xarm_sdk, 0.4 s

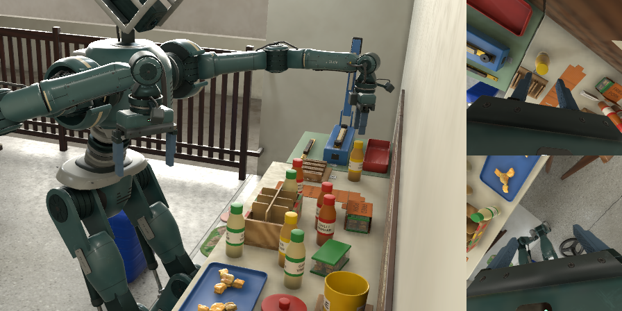R 359 -311 259, -1 -1 -100, -35 -94 1, 110. L 538 514 182, -1 0 -100, 57 -82 0, 48. Base. Camera 1101 -1166 703, -49 80 -35, 84 54 5
right.set_servo_cartesian([358.6, -311.4, 259.2, 179.5, 0.1, -20.4])
right.set_gripper_position(850)
left.set_servo_cartesian([538.4, 514.1, 182.0, 180.0, 0.4, 34.4])
left.set_gripper_position(374)
base.move(0.0, 0.0, 0.0)

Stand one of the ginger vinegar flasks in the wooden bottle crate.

right.set_servo_cartesian([358.6, -311.2, 259.4, 179.5, 0.1, -20.4])
left.set_servo_cartesian([539.6, 523.9, 165.4, 180.1, 0.2, 35.7])
